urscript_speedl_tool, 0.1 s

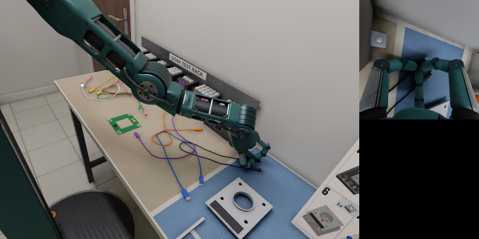R 316 544 521, 58 82 -5, 33 -29 -90, 12, tips 0 -14 136, 12 7 136, -12 7 136. Base. Camera 554, 6 60 80, 100 -9 0

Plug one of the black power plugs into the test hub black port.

speedl(in_tool([-0.009, -0.007, 0.006, 0.00, 0.00, 0.00]), a=5)
rq_move(233)
set_thumb([0.000, 0.000, 0.000])
set_index([0.000, 0.000, 0.000])
set_middle([0.000, 0.000, 0.000])
set_base([0.000, 0.000, 0.00])
